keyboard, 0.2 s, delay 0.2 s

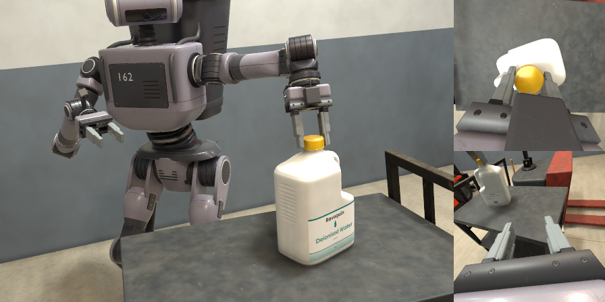R -344 296 1209, 62 31 -72, -76 0 -65, 52. L 172 274 965, 5 94 -34, -99 1 -12, 46. Camera 536, -2 28 96, 100 7 0

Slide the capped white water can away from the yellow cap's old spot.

L> z24
